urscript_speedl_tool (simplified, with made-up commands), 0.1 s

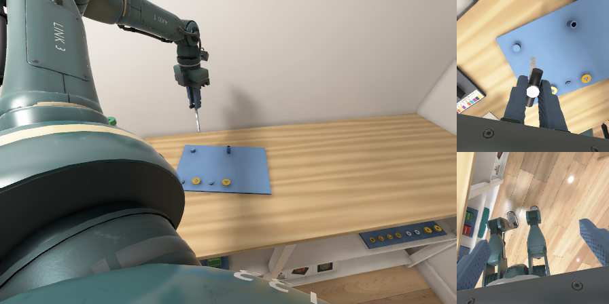R 377 160 19, 0 100 0, 69 0 -72, 110. L -114 311 595, 1 100 0, 77 -1 -63, 15. Base. Head 46 42. Camera 556, 0 67 74, 100 0 0

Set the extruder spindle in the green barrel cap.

right: speedl(in_tool([0.000, 0.000, 0.000, 0.00, 0.00, 0.00]), a=5)
right: rq_move(0)
left: speedl(in_tool([-0.126, -0.212, -0.111, -0.01, -0.02, -1.89]), a=5)
left: rq_move(255)
set_base([0.000, 0.000, 0.00])
set_head([0.00, 0.00])
